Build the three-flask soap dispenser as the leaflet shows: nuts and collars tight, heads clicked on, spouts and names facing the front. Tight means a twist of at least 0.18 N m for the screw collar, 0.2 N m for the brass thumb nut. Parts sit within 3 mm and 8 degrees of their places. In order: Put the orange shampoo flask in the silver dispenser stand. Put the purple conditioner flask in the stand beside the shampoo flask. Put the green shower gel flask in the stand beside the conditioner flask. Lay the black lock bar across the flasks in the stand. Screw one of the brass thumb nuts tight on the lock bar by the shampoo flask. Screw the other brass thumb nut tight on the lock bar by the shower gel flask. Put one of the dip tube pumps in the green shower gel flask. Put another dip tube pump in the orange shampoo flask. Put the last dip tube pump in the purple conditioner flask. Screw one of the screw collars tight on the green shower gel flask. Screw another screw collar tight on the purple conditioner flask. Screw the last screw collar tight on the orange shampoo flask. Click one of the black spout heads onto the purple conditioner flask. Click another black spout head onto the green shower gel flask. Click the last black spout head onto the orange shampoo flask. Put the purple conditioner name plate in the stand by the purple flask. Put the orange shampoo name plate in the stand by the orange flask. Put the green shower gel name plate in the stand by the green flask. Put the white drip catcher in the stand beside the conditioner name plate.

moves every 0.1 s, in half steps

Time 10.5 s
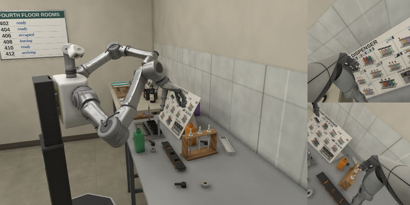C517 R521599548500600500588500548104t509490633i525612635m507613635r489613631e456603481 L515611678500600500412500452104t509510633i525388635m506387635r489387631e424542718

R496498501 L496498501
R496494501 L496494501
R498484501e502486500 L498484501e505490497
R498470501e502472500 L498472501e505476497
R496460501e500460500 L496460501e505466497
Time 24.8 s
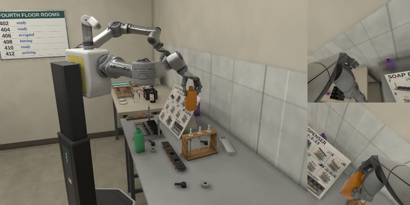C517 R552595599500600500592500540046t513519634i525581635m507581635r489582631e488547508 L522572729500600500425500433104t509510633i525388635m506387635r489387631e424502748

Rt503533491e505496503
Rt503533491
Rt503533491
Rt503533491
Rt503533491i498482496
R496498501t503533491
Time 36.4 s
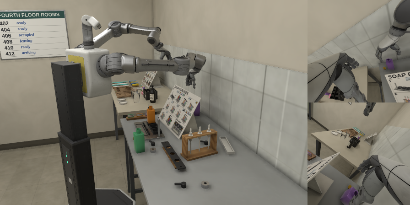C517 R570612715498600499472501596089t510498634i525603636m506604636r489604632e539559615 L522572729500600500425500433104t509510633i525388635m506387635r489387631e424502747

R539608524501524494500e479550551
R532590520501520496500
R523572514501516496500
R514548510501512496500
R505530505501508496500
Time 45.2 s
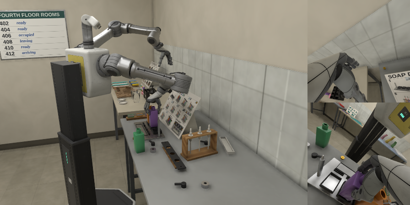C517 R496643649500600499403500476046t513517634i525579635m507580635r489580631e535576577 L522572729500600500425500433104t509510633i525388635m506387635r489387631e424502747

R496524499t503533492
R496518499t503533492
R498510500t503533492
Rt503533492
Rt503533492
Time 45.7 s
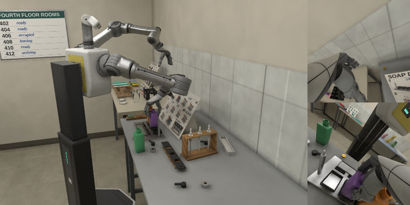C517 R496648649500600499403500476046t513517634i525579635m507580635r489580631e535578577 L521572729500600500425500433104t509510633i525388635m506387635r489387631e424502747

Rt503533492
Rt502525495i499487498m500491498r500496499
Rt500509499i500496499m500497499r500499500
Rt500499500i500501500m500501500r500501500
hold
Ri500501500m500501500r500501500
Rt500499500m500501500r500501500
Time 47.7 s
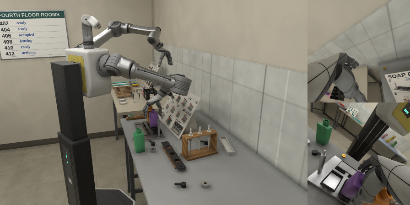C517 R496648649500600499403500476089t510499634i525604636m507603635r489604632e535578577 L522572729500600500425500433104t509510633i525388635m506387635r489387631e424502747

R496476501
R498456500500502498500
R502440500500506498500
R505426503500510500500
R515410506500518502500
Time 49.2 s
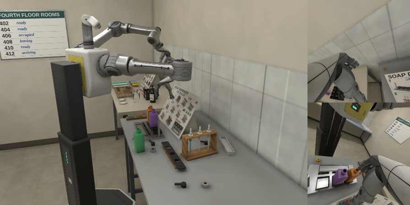C517 R514616656499600500410500544089t510499634i525604636m507603635r489604632e535555562 L522572729500600500425500433104t509510633i525388635m506387635r489387631e424502748

R500498502500502498500
hold
hold
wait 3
R498500501
hold
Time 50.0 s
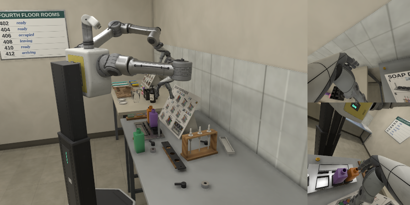C517 R515616656500600500410500544089t510499634i525604636m507603635r489604632e535555562 L522572729500600500425500433104t509510633i525388635m506387635r489387631e424502748

hold
hold
B500501498
B499504491
B497509481
B494515471
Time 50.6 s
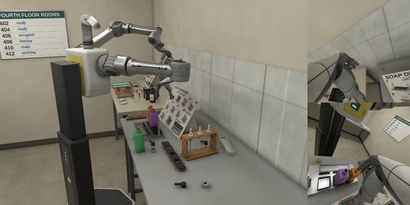C517 R514617653500600500412500548089t510499634i525604636m507603635r489604632e531555559 L524572726499600500423499436104t509510633i525388635m506387635r489387631e425502748

B493520462
B492524453
R496498501 B491528445
B490532438
B489535431
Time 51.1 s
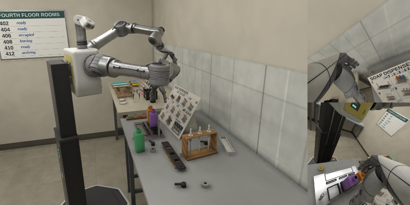C517 R504616636500600500423500564089t510499634i525604636m507603635r489604632e505555542 L527572705499600500412500453104t509510633i525388635m506387635r489387631e435502747

B488537426
B488539423
B487541419
B487541418
B487542418
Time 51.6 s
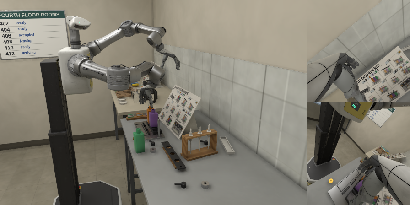C517 R483616615500600500445500584089t510499634i525604636m507603635r489604632e458555525 L526572674500600500402500481104t509510633i525388635m506387635r489387631e450502741

B488541420
B488540422
B489538425
B489535431
B490532437
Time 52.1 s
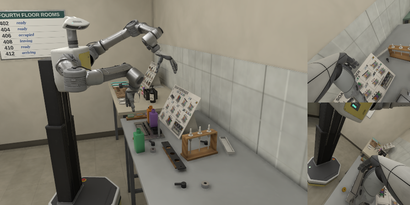C517 R460616602500600500470500596089t510499634i525604636m507603635r489604632e410555522 L518572647500600500400500508104t509510633i525388635m506387635r489387631e463502731

B491528444
B492524451
B493519461
B495515470
B496510480
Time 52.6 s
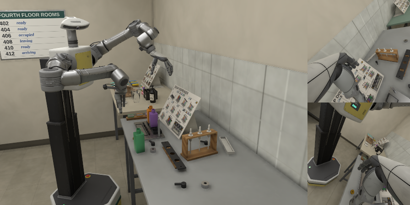C517 R446616597500600500485500599089t510499634i525604636m507603635r489604632e381555527 L510572633500600500403500523104t509510633i525388635m506387635r489387631e469502724

B498505490
hold
hold
hold
hold
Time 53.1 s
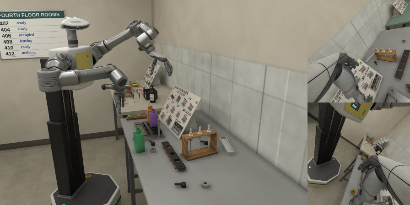C517 R445617597500600500486500599089t510499634i525604636m507603635r489604632e378555528 L509572632500600500403500524104t509510633i525388635m506387635r489387631e469502723

hold
R504502501500514500500
R514510493500528500500
R527522482500542500500
R540530473500554500500
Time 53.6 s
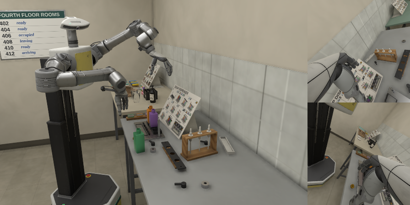C517 R449620594499600500510500600089t510499634i525604636m507603635r489604632e376556527 L509572633500600500403500524104t509510633i525388635m506387635r489387631e469502724

R549536467500564500500
R554538466499568498500
R554538464499570498500
R554538464499570498500
R552538463499568496500
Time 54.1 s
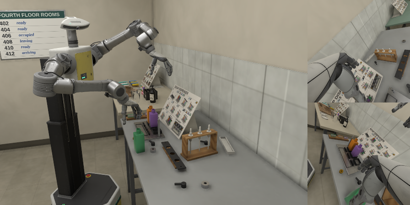C517 R464631584498600501566501575089t510499634i525604636m507603635r489604632e373560527 L509572633500600500403500524104t509510633i525388635m506387635r489387631e469502724

R550536465497564495500
R542532473497554497500
R532524479499544498500
R522514487499530496500
R512508493499518498500
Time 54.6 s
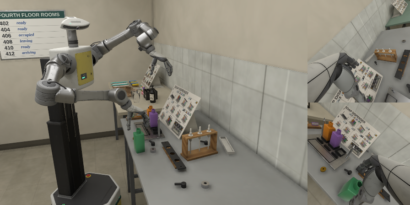C517 R474637578500600501590500543089t510499634i525604636m507603635r489604632e373571528 L509572633500600500403500524104t509510633i525388635m506387635r489387631e469502724

R505502497
R500500500499504498500
hold
R499498504498500500500
hold
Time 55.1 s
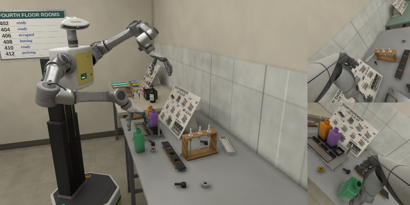C517 R474638577500600500592500540089t510499634i525604636m507603635r489604632e373573529 L509572633500600500403500524104t509510633i525388635m506387635r489387631e469502724

hold
R500516502t500501500i500499500m500498500r500499500
R500536500t501504500i500496500m500495500r500496500
R498548500
R498546500t501504500i500496500m500495500r500496500
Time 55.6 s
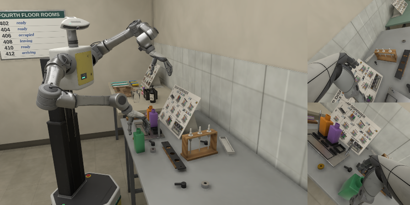C517 R474646577500600500592500540081t511502634i525600636m507599635r489600632e373577530 L509572633500600500403500524104t509510633i525388635m506387635r489387631e469502724

R499536504t501504500i500496500m500495500r500496500
R499522504t501504500i500496500m500495500r500496500
R497508503t501504500i500496500m500495500r500496500
Rt501504500i500496500m500495500r500496500
Rt501504500i500496500m500495500r500495500
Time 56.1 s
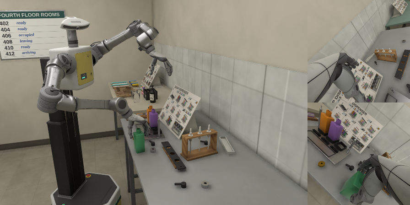C517 R474650577500600500592500540068t512508634i525594636m507591635r489594632e373580531 L509572633500600500403500524104t509510633i525388635m506387635r489387631e469502724

Rt501504500i500496500m500495500r500495500
Rt501504500i500496500m500495500r500495500
Rt501504500i500496500m500495500r500495500
Rt501504500i500495500m500495500r500495500
Rt501504500i500495500m500495500r500495500
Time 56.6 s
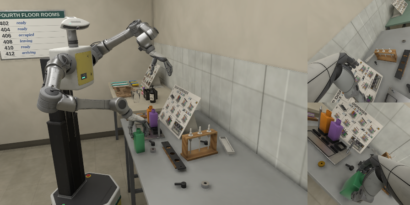C517 R474650577500600500592500540055t513514634i525587636m507583635r489586632e373580531 L509572633500600500403500524104t509510633i525388635m506387635r489387631e469502724

Rt501504500i500495500m500495500r500495500
Rt501504500i500495500m500495500r500495500
Rt500499500i500495500m500499500r500495500
Rt500499500i500495500r500495500
Ri500495500m500500499r500494500
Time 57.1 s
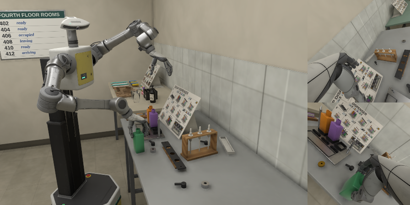C517 R474650577500600500592500540051t513514634i525581636m507581636r489580632e373580531 L509572633500600500403500524104t509510633i525388635m506387635r489387631e469502724

Ri500494500r500499500
Rt501509499i500497499m500497499r500499499
Rt502522497i499492498m500494499r500497499
Rt503533493i499486496m500491498r500496499
Rt503533493i499483496m500491498
Rt503533492i499482495m499490497r500495499
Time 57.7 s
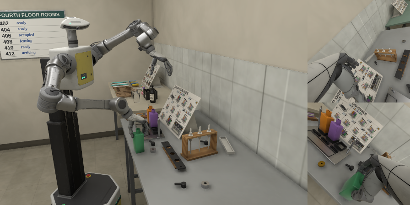C517 R474650577500600500592500540046t513516634i525579635m507579635r489579631e373580531 L509572633500600500403500524104t509510633i525388635m506387635r489387631e469502724

Rt503533492
Rt503533492
R499494504t503533493i498482496
R497474503t503533493
R496450509t503533493
R489434534t502533492
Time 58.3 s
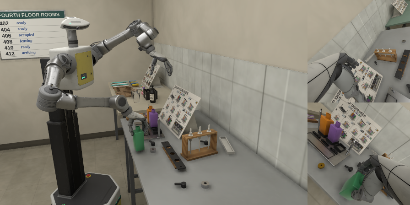C517 R474645577500600500591500540046t513516634i524579635m506579635r489579631e373578530 L509572633500600500403500524104t509510633i525388635m506387635r489387631e469502724

R484432566500502500500t502533492
R486452598500506500500t502533492e532516512
R495480620500508500500t502533492
R510496628500508500500t502533492
R525498626500508500500t502533492
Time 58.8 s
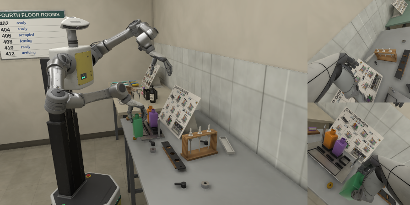C517 R473636603500600500594500535046t513516634i524579635m506579635r489579631e382585535 L509572633500600500403500524104t509510633i525388635m506387635r489387631e469502724

R547498619500508500500t502533492
R566498607500508500500t502533492
R579498596500508500500t502533492
R585498583500508500500t502533492e600514578
R575506562t502533492
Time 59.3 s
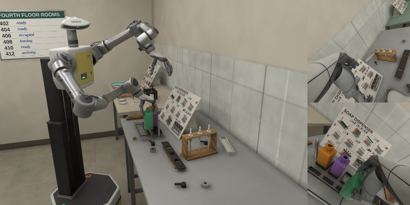C517 R491636630499600500596501528046t513516634i524579635m506579635r489579631e409596556 L509572633500600500403500524104t509510633i525388635m506387635r489387631e469502723

R562512542499504498500t502533492
R540514522t501533492
R523512508t501533492
R510506500t501533492
Rt501533492
